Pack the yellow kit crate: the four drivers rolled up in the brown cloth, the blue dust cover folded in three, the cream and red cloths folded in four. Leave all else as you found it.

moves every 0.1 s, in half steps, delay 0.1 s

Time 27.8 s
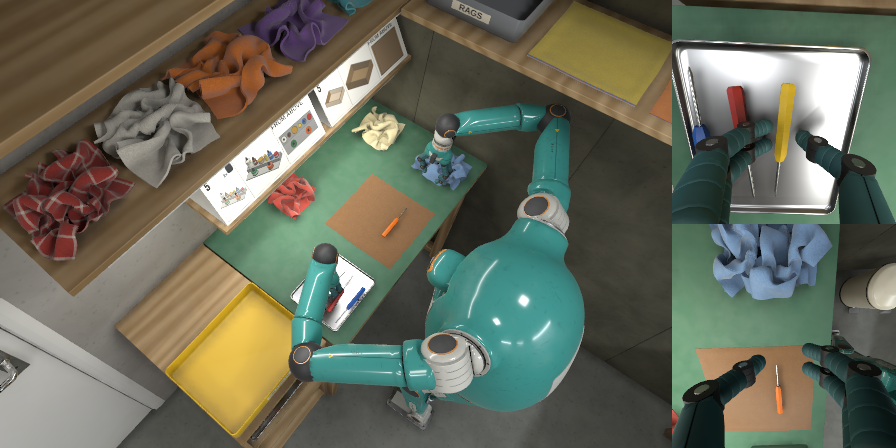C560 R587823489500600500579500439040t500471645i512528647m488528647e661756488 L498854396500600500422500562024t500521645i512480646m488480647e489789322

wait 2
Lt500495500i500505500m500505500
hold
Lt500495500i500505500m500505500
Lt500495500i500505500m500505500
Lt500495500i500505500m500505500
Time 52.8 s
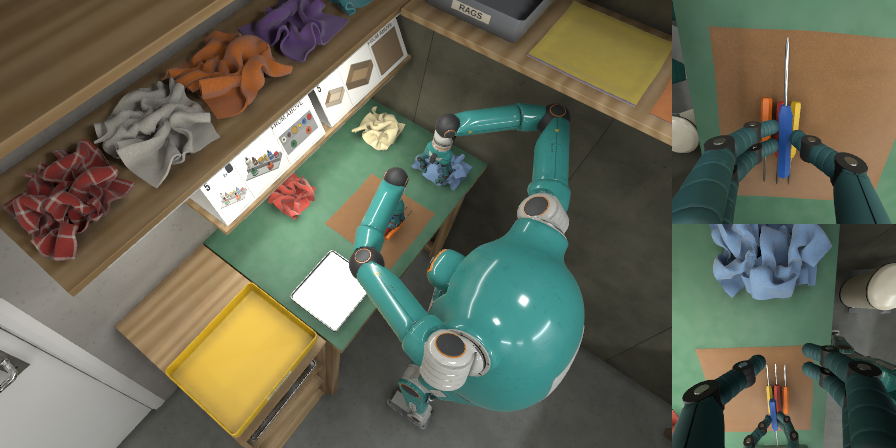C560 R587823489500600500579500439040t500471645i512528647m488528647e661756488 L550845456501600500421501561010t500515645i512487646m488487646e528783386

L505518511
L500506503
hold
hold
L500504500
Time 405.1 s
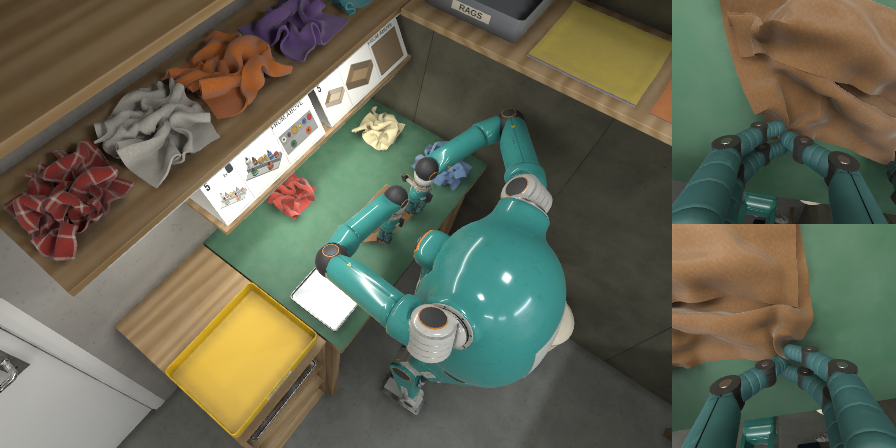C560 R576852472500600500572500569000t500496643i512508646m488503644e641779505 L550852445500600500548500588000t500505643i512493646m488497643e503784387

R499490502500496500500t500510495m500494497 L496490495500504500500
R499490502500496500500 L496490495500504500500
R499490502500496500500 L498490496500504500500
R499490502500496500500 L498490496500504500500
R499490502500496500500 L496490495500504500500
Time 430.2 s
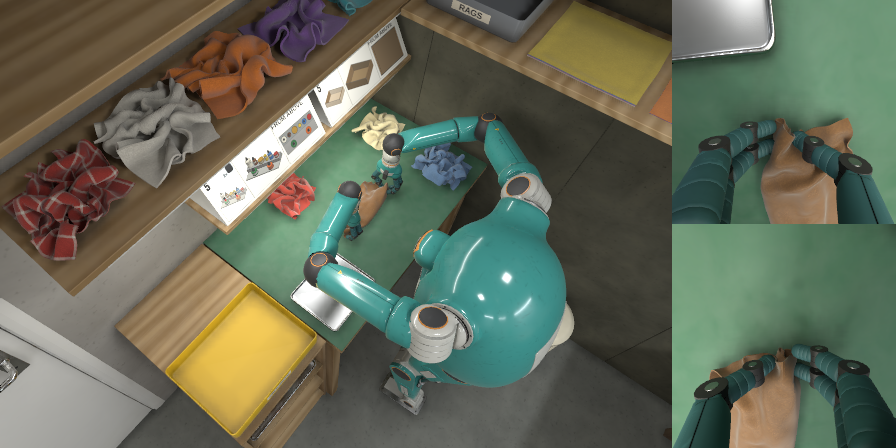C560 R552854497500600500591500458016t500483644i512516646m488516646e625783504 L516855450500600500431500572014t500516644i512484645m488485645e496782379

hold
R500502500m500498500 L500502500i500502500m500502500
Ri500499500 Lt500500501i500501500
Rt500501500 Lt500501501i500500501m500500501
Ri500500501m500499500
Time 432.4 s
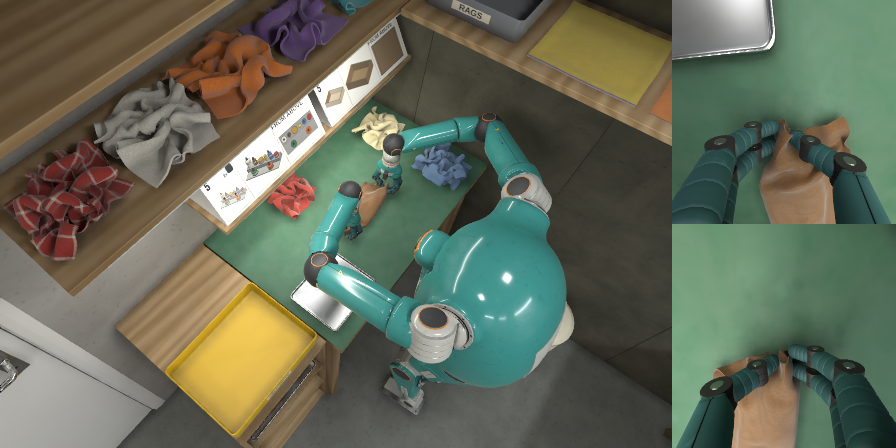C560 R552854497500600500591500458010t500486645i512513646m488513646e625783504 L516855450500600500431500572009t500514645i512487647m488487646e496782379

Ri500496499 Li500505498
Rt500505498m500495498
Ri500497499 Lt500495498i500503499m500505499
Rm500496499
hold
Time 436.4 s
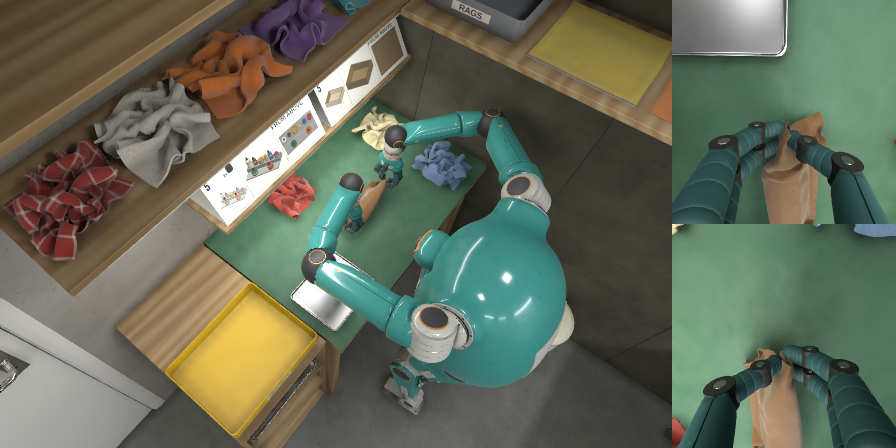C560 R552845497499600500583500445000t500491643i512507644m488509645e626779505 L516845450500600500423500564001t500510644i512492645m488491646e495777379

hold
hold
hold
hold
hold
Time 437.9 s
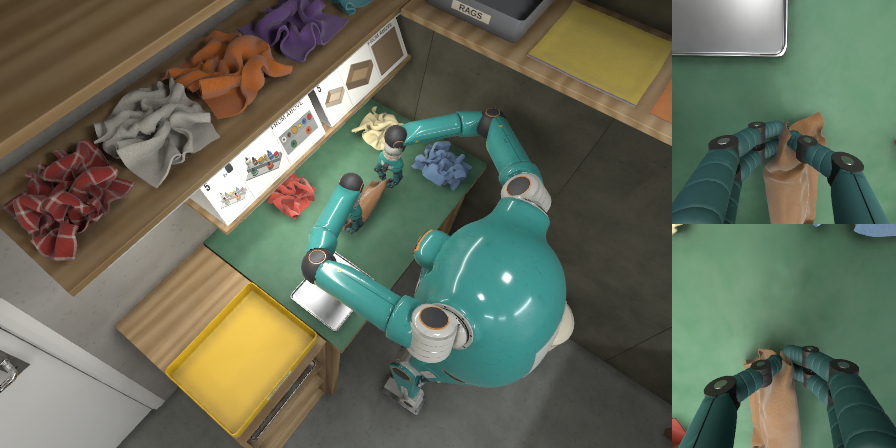C560 R552845497499600500583500445000t500491643i512507645m488509645e626779505 L516845450500600500423500564001t500510644i512492645m488491646e495777379

R496472495500504500500 L496472495
R494464491500504500500 L494464491500498500500
R493460490501504498500 L492462487
R491462486501504498500 L489464485500496500500
R488464482500504500500 L489464485
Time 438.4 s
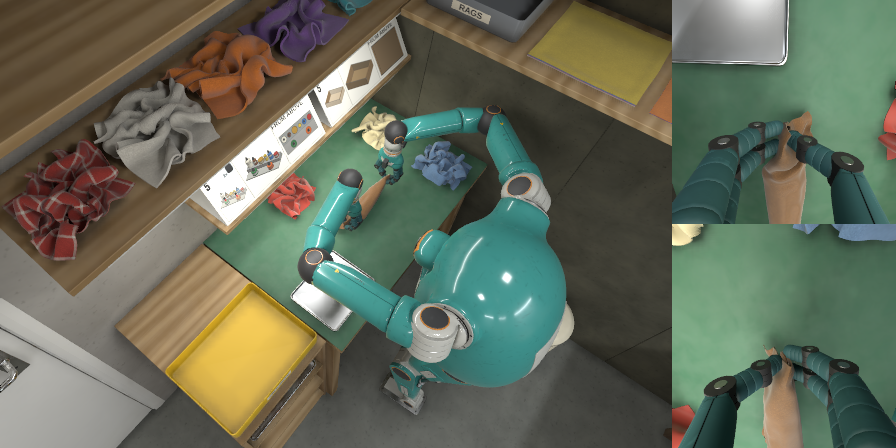C560 R551837496500600500582500442000t500491643i512507645m488509645e625776506 L515837448500600500422500563001t500510644i512492645m488491646e493773377

R488466482498506499500 L487466481500498497500
R488470479 L486468478
R485472477500502500500 L483470476500498500500
R481474474500502500500 L481474474
R481476472 L480478473
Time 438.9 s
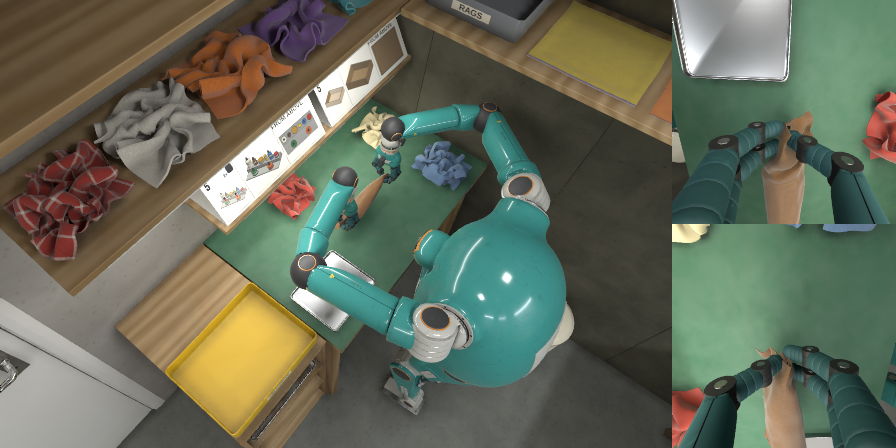C560 R548828490500600500579500439000t500491643i512507645m488509645e620773506 L511828443500600500421500561001t500510644i512492645m488491646e488768372

R479480470 L478480472
R478482469 L479482470
R478484469 L479484468
R478486469 L478486469
R479488468 L478488469
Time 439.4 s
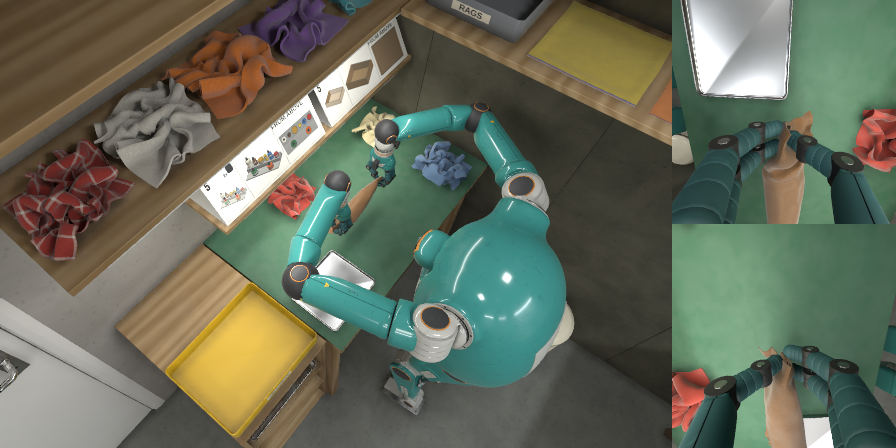C560 R542823482500600500579500439000t500491643i512507645m488509645e612772504 L505823435500600500421500561001t500510644i512492645m488491646e484765363

R481488469 L478490469
R483492476 L481492474
R486496482 L488494482
R493498493 L494498491
hold
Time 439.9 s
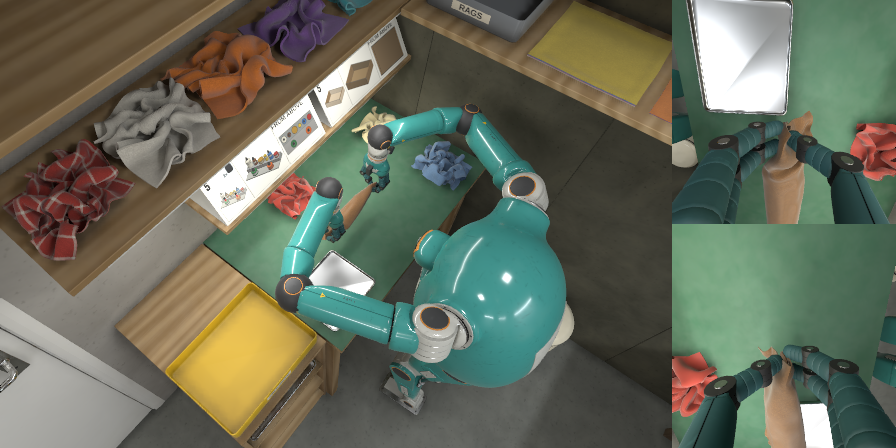C560 R537820475500600500579500439000t500491643i512507645m488509645e605772502 L500821428500600500421500561001t500510644i512492645m488491646e481763356

R500500500
hold
hold
hold
hold
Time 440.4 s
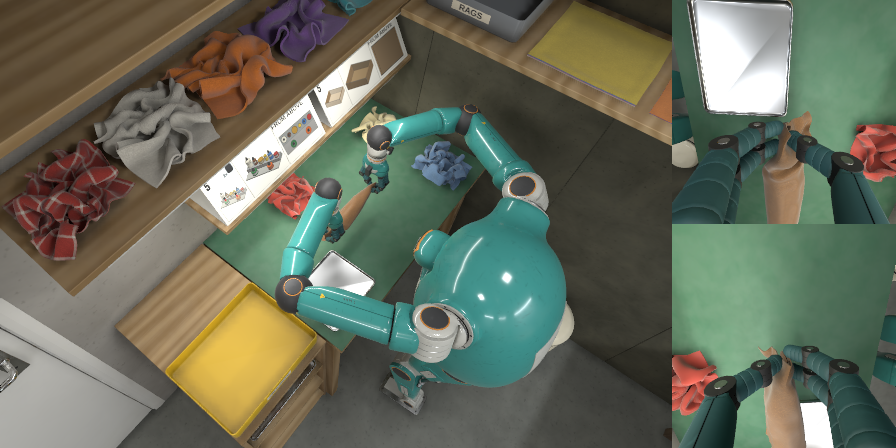C560 R536820475500600500579500439000t500491643i512507645m488509645e605772502 L500821427500600500421500561001t500510644i512492645m488491646e481763355

hold
hold
hold
hold
hold
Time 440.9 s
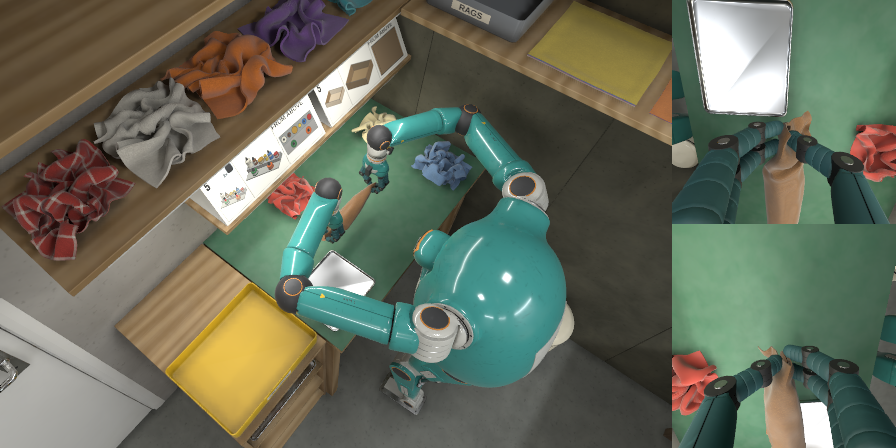C560 R536820475500600500579500439000t500491643i512507645m488509645e605772502 L500821427500600500421500561001t500510644i512492645m488491646e481763355

hold
hold
hold
hold
hold
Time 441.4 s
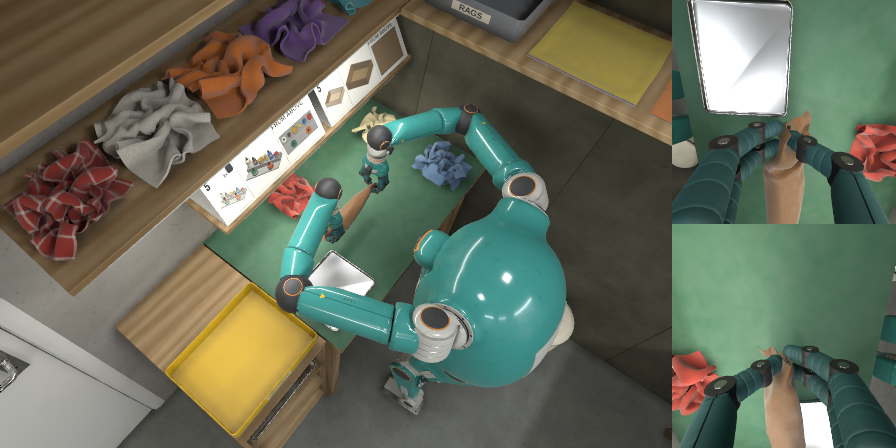C560 R536820475500600500579500439000t500491643i512507645m488509645e605772502 L500821427500600500421500561001t500510644i512492645m488491646e481763355

hold
hold
hold
hold
hold
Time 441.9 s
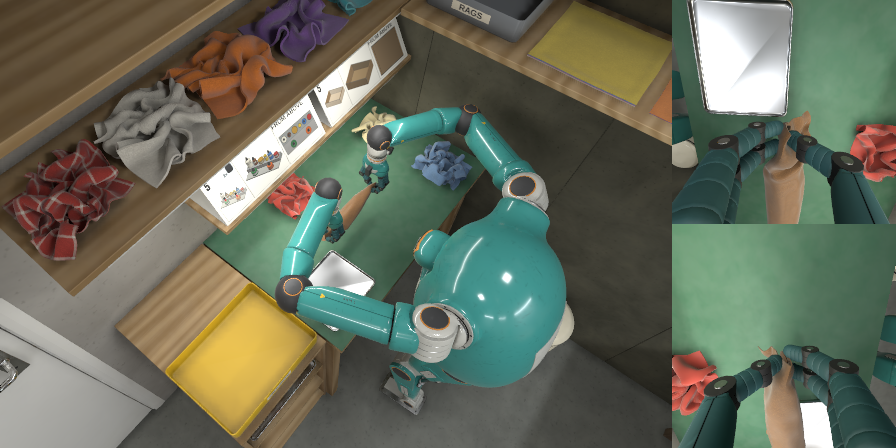C560 R536820475500600500579500439000t500491643i512507645m488509645e605772502 L500821427500600500421500561001t500510644i512492645m488491646e481763355

hold
hold
B500501500
B500503500
B500505500
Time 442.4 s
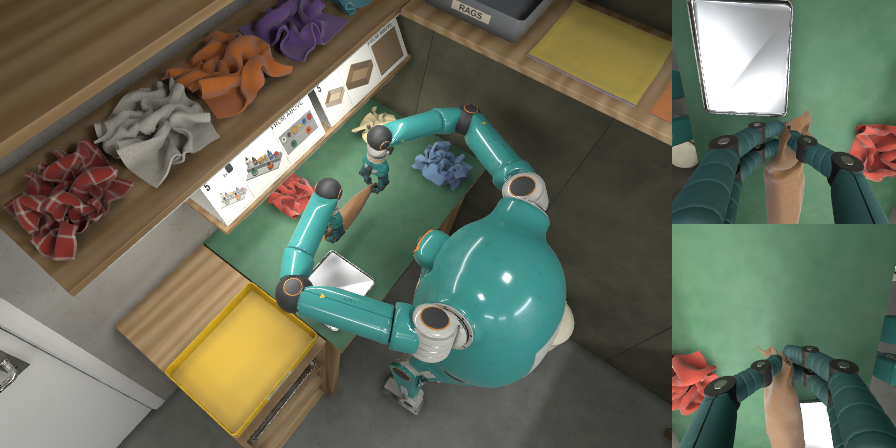C560 R536820475500600500579500439000t500491643i512507645m488509645e605772502 L500821427500600500421500561001t500510644i512492645m488491646e481763355

B500508500
B500509500
B500509500
B500508500
B500507500
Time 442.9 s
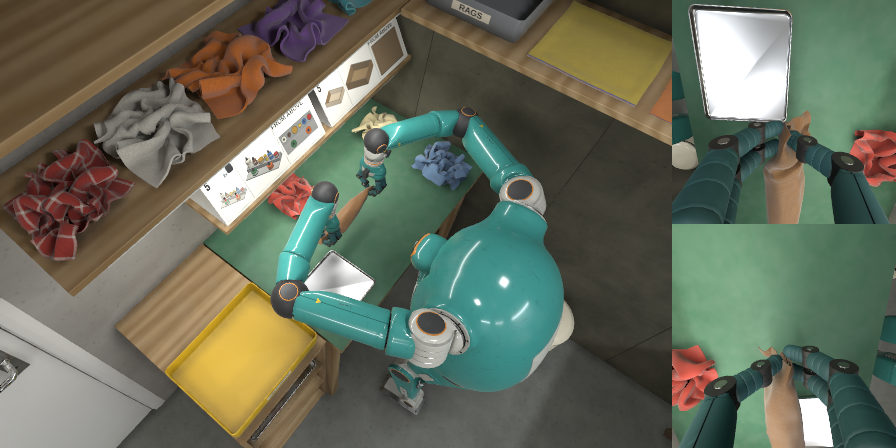C560 R534820471500600500579500439000t500491643i512507645m488509645e602772499 L497821424500600500421500561001t500510644i512492645m488491646e479763352

B500505500
hold
hold
hold
B500501500
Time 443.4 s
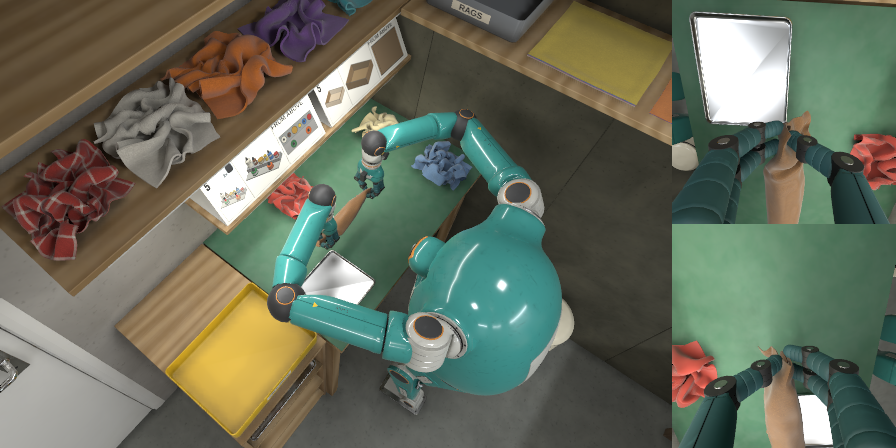C560 R532820470500600500579500439000t500491643i512507645m488509645e601772497 L496821422500600500421500561001t500510644i512492645m488491646e477763350

hold
B500502500
hold
B500502500
B500503500
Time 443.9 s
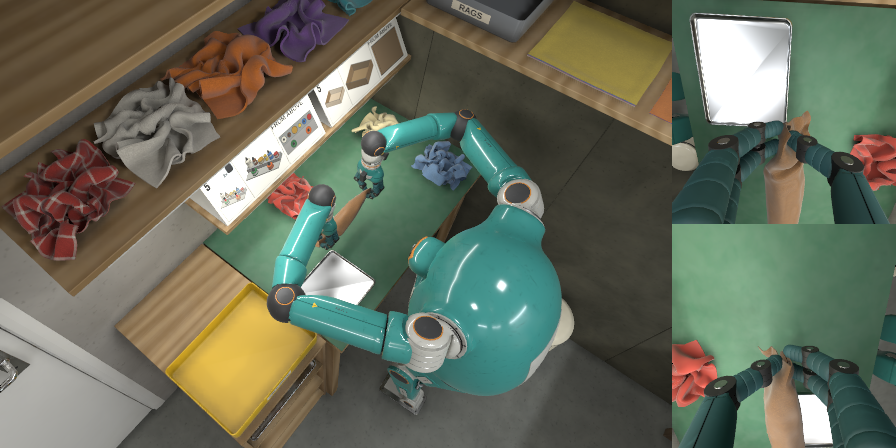C560 R532820469500600500579500439000t500491643i512507645m488509645e600772497 L496821422500600500421500561001t500510644i512492645m488491646e477763350

B500503500
B500503500
B500504500
B500504500
B500504500
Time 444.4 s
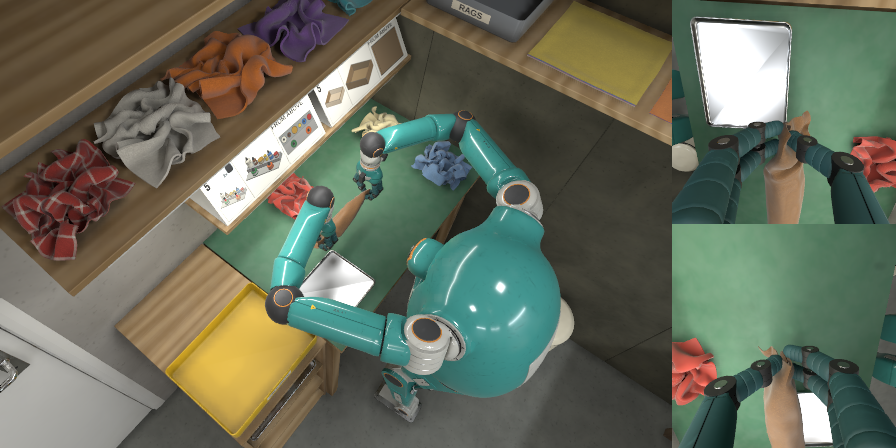C560 R531820468500600500579500439000t500491643i512507645m488509645e599772495 L495821421500600500421500561001t500510644i512492645m488491646e476763349

B500504500
B500505500
B500505500
B500505500
B500505500
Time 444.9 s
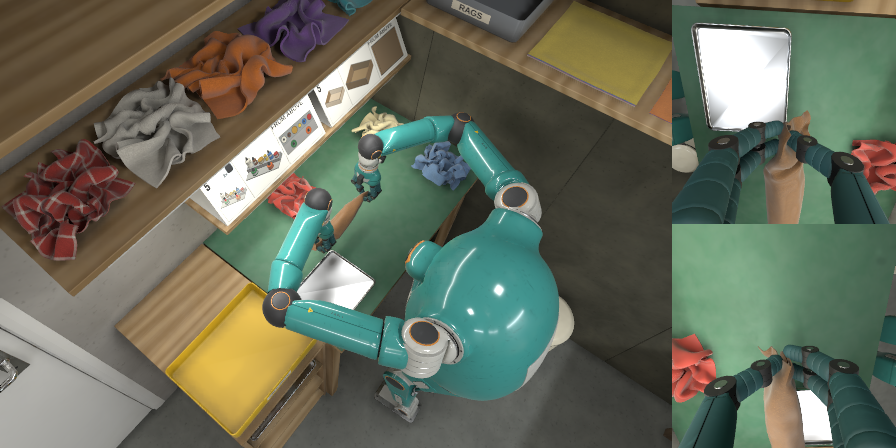C560 R530820466500600500579500439000t500491643i512507645m488509645e598772493 L493821419500600500421500561001t500510644i512492645m488491646e475763347

B500505500
B500505500
B500505500
B500505500
B500506500
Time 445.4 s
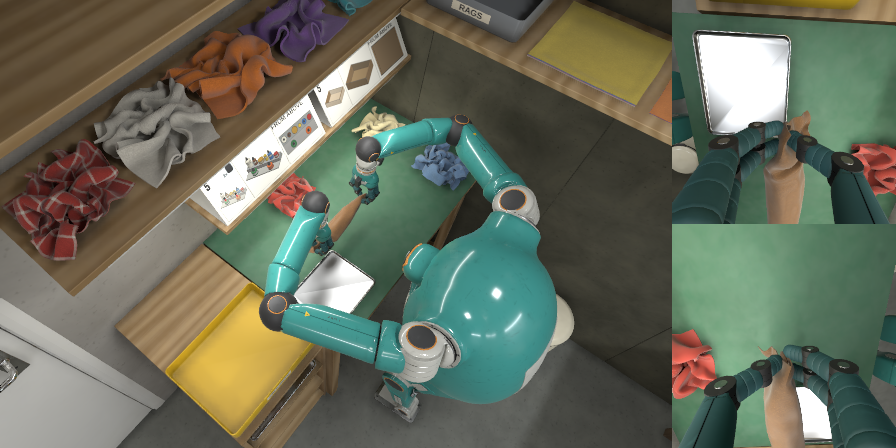C560 R528820464500600500579500439000t500491643i512507645m488509645e596772491 L491821416500600500421500561001t500510644i512492645m488491646e473763344

B500506500
B500505500
B500505500
B500505500
B500505500
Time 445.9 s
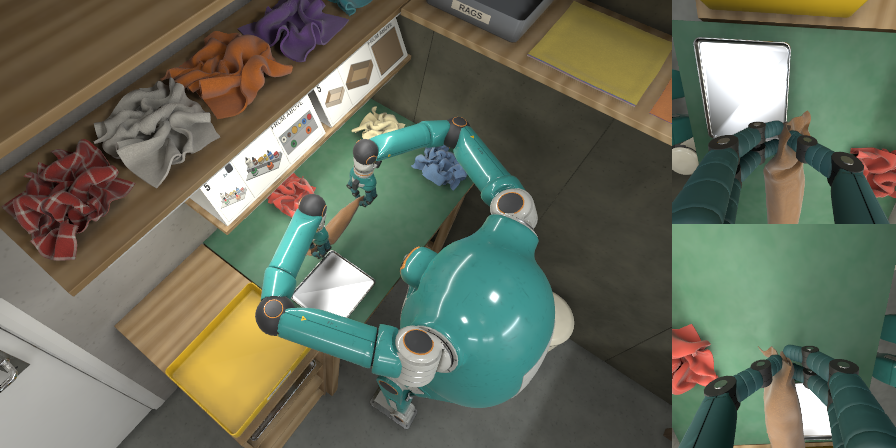C560 R526820461500600500579500439000t500491643i512507645m488509645e594772489 L490821414500600500421500561001t500510644i512492645m488491646e471763342

B500505500
B500505500
B500505500
B500505500
B500505500
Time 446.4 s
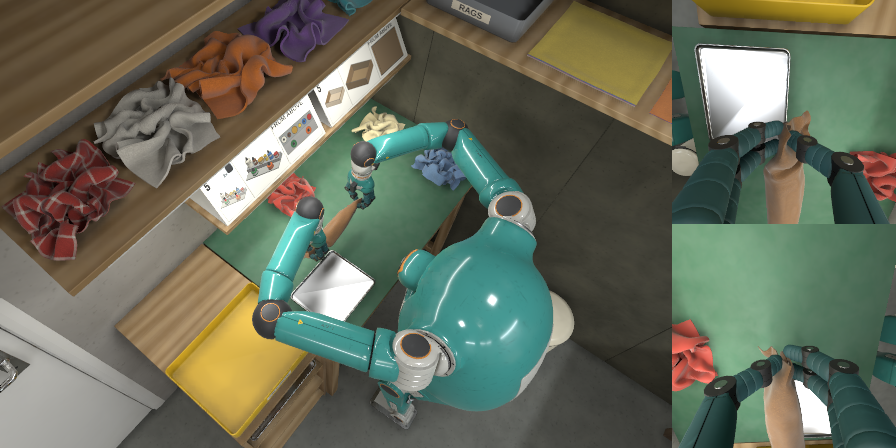C560 R525820459500600500579500439000t500491643i512507645m488509645e593772487 L488821412500600500421500561001t500510644i512492645m488491646e469763340

B500504500
B500504500
B500504500
B500503500
B500503500
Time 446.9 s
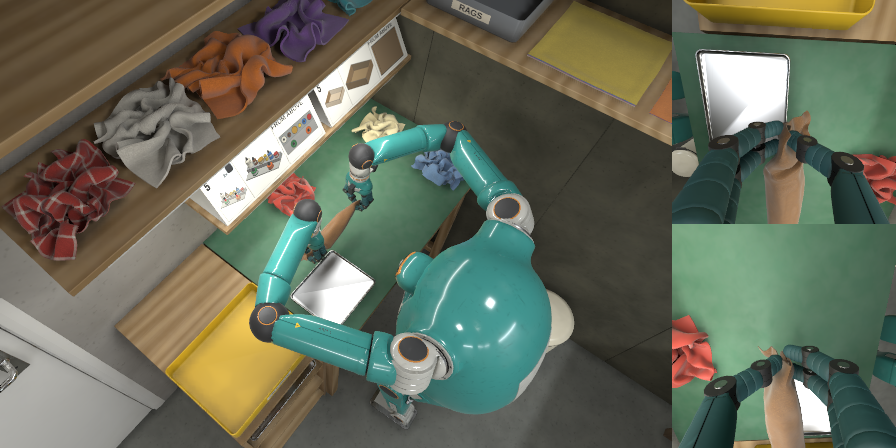C560 R523820457500600500579500439000t500491643i512507645m488509645e591772485 L487821410500600500421500561001t500510644i512492645m488491646e468763338

B500503500
hold
B500502500
hold
B500501500
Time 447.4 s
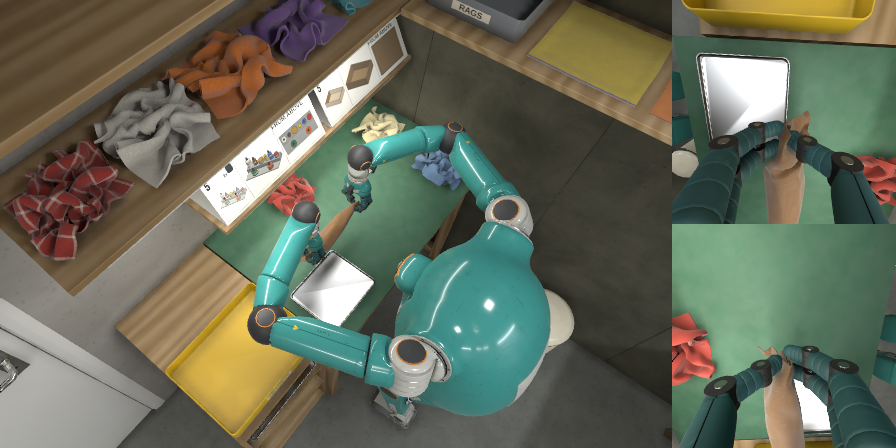C560 R522820456500600500579500439000t500491643i512507645m488509645e591772484 L486821409500600500421500561001t500510644i512492645m488491646e467763337

B500501501
hold
hold
B500502499
B500504499
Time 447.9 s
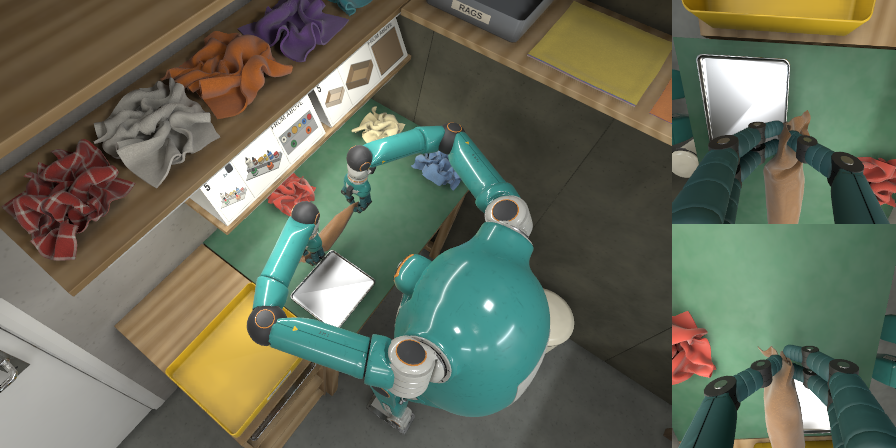C560 R522820456500600500579500439000t500491643i512507645m488509645e590772483 L485821408500600500421500561001t500510644i512492645m488491646e467763336

B500506500
B500508501
B500509500
B500508500
B500506500
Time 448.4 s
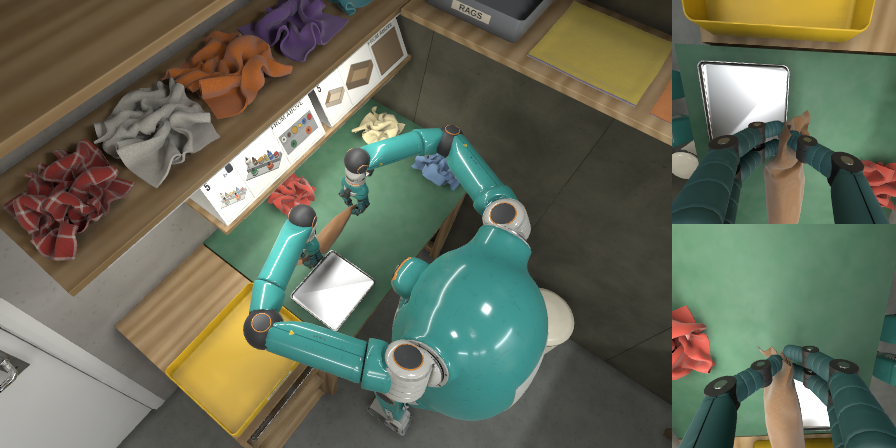C560 R520820453500600500579500439000t500491643i512507645m488509645e588772481 L483821406500600500421500561001t500510644i512492645m488491646e465763334

hold
hold
B500500500
B500502500
B500503500
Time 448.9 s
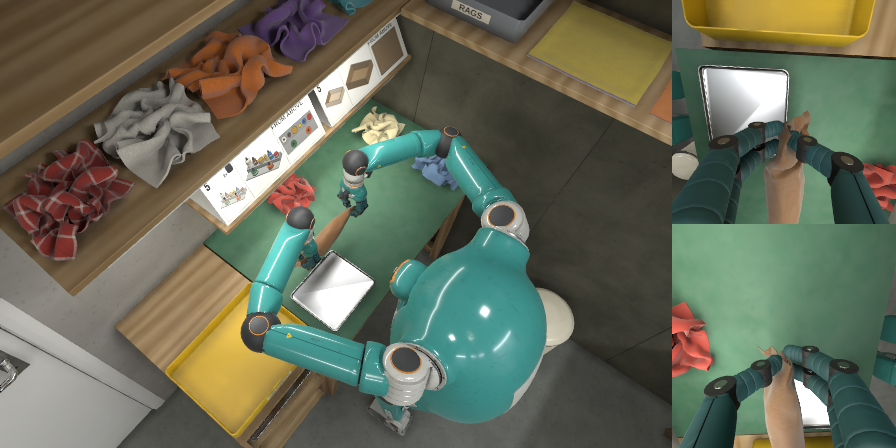C560 R519820452500600500579500439000t500491643i512507645m488509645e587772479 L482821405500600500421500561001t500510644i512492645m488491646e464763332

B500504500
B500505500
B500505500
B500505500
B500505500
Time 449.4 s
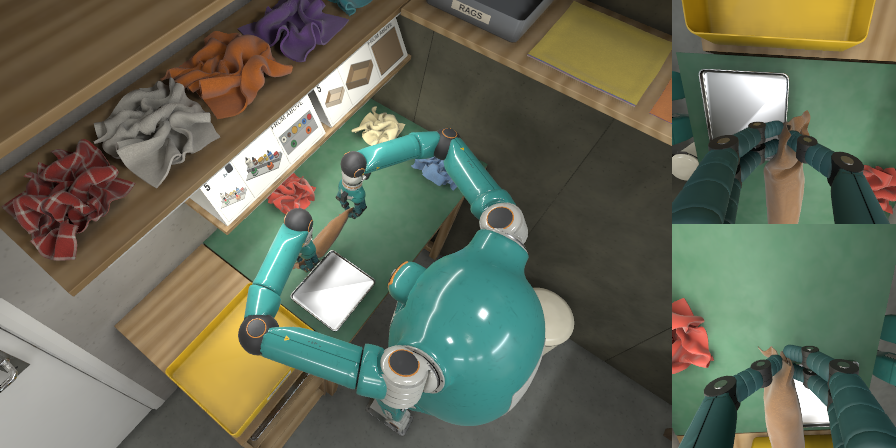C560 R518820450500600500579500439000t500491643i512507645m488509645e586772478 L481821403500600500421500561001t500510644i512492645m488491646e462763331

B500505500
B500504500
B500503500
B500503500
hold
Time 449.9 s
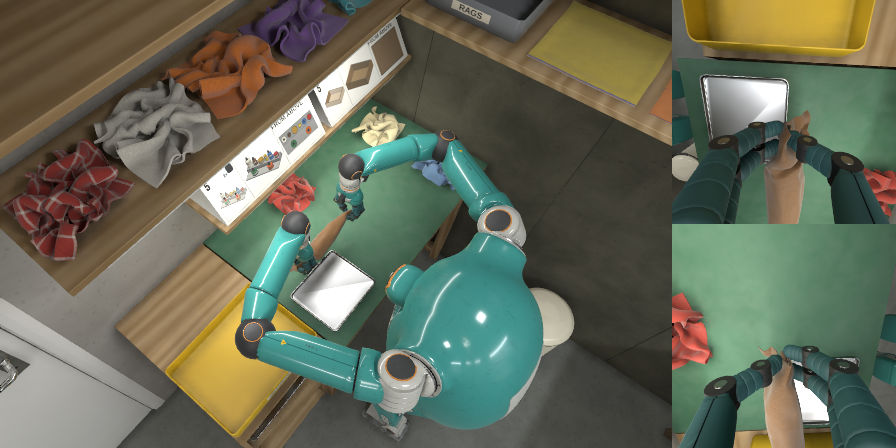C560 R516820448500600500579500439000t500491643i512507645m488509645e584772476 L480821401500600500421500561001t500510644i512492645m488491646e461763329

B500502500
hold
hold
hold
hold
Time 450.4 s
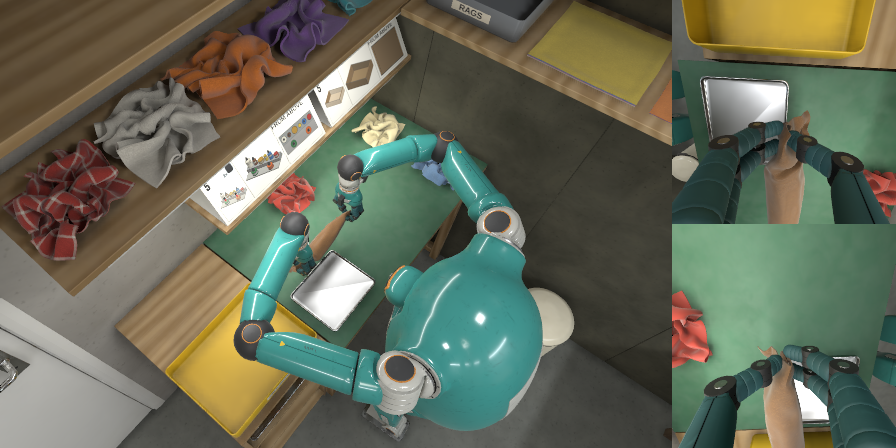C560 R515820447500600500579500439000t500491643i512507645m488509645e584772475 L479821400500600500421500561001t500510644i512492645m488491646e461763328

hold
hold
hold
hold
hold
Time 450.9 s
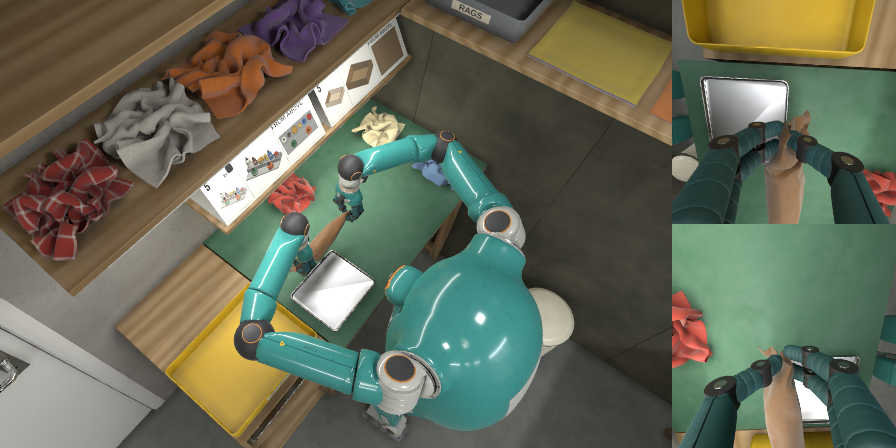C560 R516820447500600500579500439000t500491643i512507645m488509645e584772475 L479821400500600500421500561001t500510644i512492645m488491646e461763328

hold
hold
hold
hold
hold
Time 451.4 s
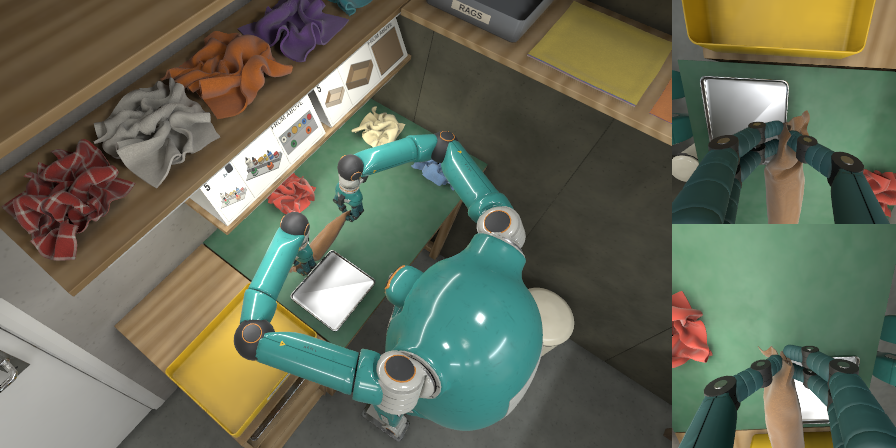C560 R516820448500600500579500439000t500491643i512507645m488509645e584772475 L479821400500600500421500561001t500510644i512492645m488491646e461763328

hold
hold
hold
hold
hold
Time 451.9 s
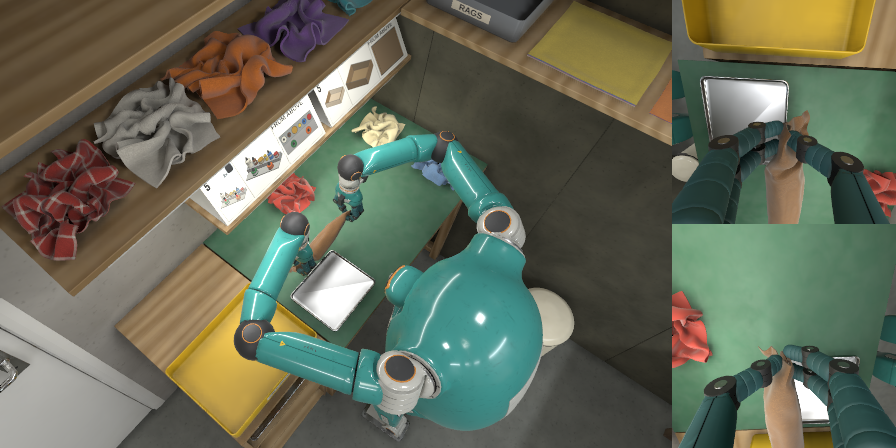C560 R516820448500600500579500439000t500491643i512507645m488509645e584772475 L479821400500600500421500561001t500510644i512492645m488491646e461763328

hold
hold
hold
hold
hold
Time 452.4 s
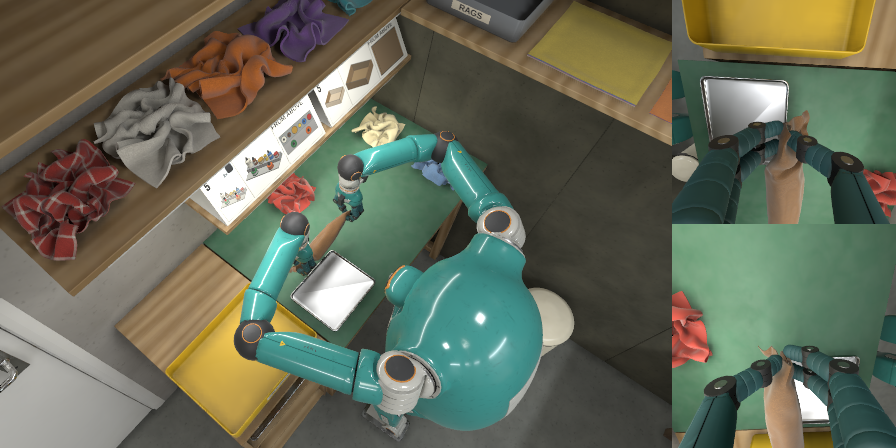C560 R516820448500600500579500439000t500491643i512507645m488509645e584772475 L479821400500600500421500561001t500510644i512492645m488491646e461763328

hold
hold
hold
hold
hold
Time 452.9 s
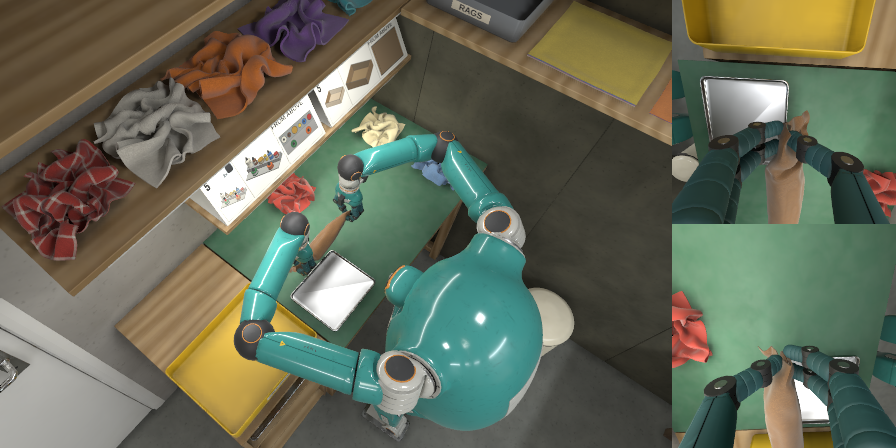C560 R516820448500600500579500439000t500491643i512507645m488509645e584772475 L479821400500600500421500561001t500510644i512492645m488491646e461763328

hold
hold
hold
hold
hold
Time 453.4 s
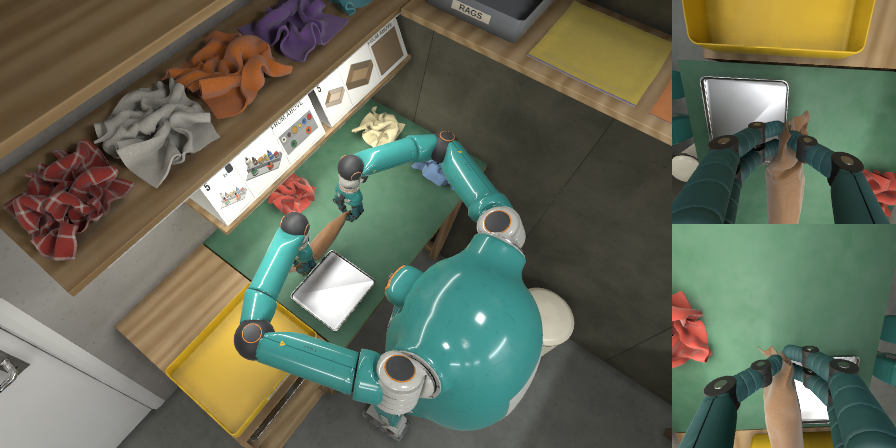C560 R516820448500600500579500439000t500491643i512507645m488509645e584772475 L479821400500600500421500561001t500510644i512492645m488491646e461763328

hold
hold
hold
hold
hold
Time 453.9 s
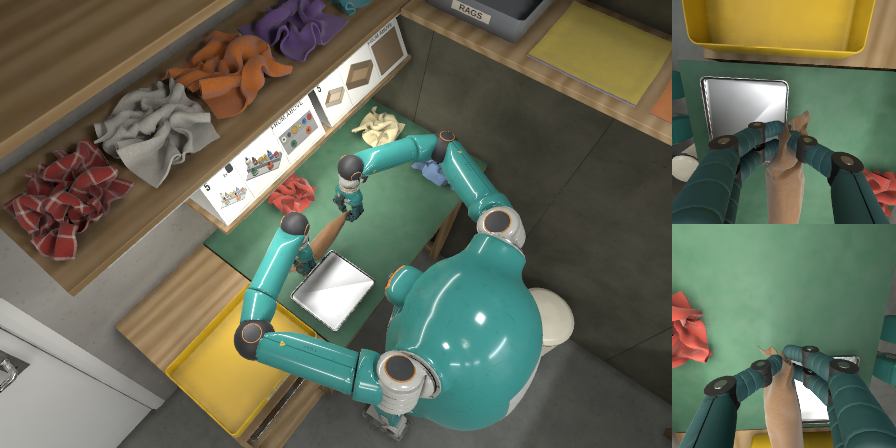C560 R516820448500600500579500439000t500491643i512507645m488509645e584772475 L479821400500600500421500561001t500510644i512492645m488491646e461763328

hold
hold
hold
hold
hold
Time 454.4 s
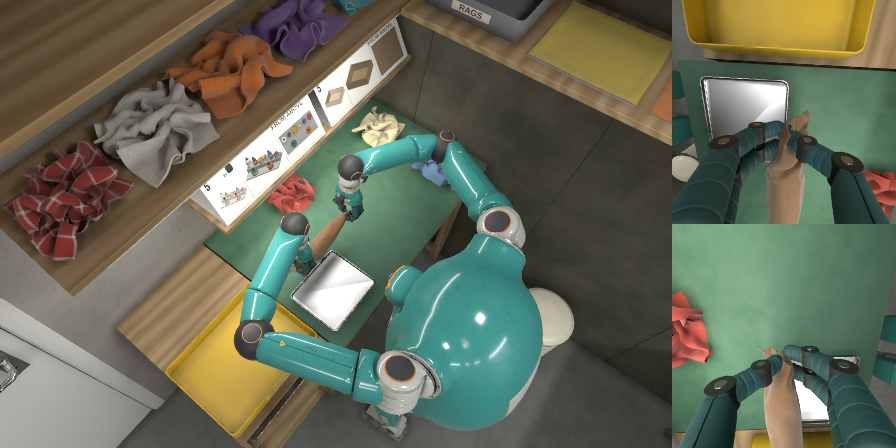C560 R516820448500600500579500439000t500491643i512507645m488509645e584772475 L479821400500600500421500561001t500510644i512492645m488491646e461763328

hold
hold
hold
hold
hold
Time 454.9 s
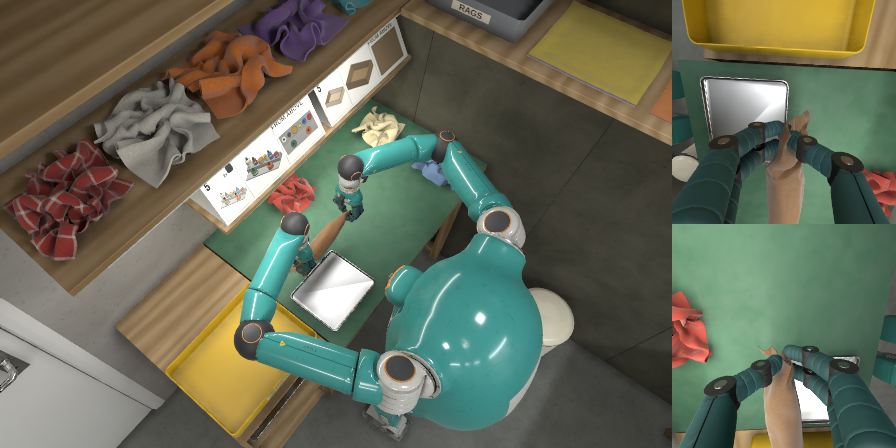C560 R516820448500600500579500439000t500491643i512507645m488509645e584772475 L479821400500600500421500561001t500510644i512492645m488491646e461763328

hold
hold
hold
hold
hold
